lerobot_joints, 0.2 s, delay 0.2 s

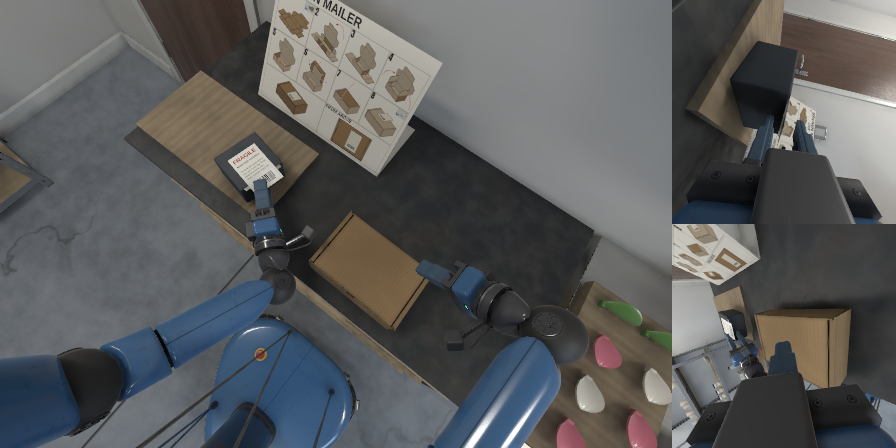R joints 1 9 91 45 -92 4, 517 -66 152, 10 70 -70, 4 -71 -70, 0. L joints -17 -9 73 83 68 28, 459 316 89, 63 77 -6, 1 7 100, 30. Torso joints 845. Base. Camera 310 27 726, 28 16 -95, 62 -78 5
{"right_j1.pos": 1.0, "right_j2.pos": 9.4, "right_j3.pos": 91.3, "right_j4.pos": 44.8, "right_j5.pos": -92.4, "right_j6.pos": 4.5, "right_grip.pos": 0, "left_j1.pos": -16.9, "left_j2.pos": -9.2, "left_j3.pos": 73.3, "left_j4.pos": 83.1, "left_j5.pos": 68.4, "left_j6.pos": 28.4, "left_grip.pos": 32, "t1.pos": 845.0, "forward.pos": 0.0, "left.pos": 0.0, "turn_left.pos": 0.0}

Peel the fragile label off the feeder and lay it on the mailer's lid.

{"right_j1.pos": 1.0, "right_j2.pos": 9.4, "right_j3.pos": 91.3, "right_j4.pos": 44.8, "right_j5.pos": -92.4, "right_j6.pos": 4.5, "right_grip.pos": 1, "left_j1.pos": -17.1, "left_j2.pos": -9.3, "left_j3.pos": 73.5, "left_j4.pos": 83.3, "left_j5.pos": 68.5, "left_j6.pos": 28.2, "left_grip.pos": 0, "t1.pos": 845.0, "forward.pos": -0.1, "left.pos": -0.2, "turn_left.pos": 0.0}
